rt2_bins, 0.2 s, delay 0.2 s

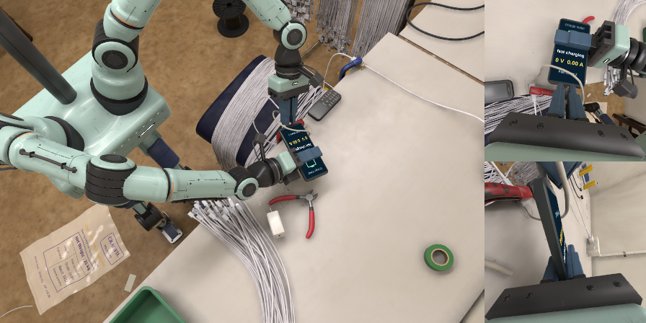R 465 344 68, 28 90 -34, 27 27 92, 13. L 356 363 108, 34 -42 -84, -28 -90 34, 10. Camera 690 -8 986, -35 21 -91, 71 69 -12

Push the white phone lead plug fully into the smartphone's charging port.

0 128 128 128 128 128 128 255 133 126 127 128 128 128 252
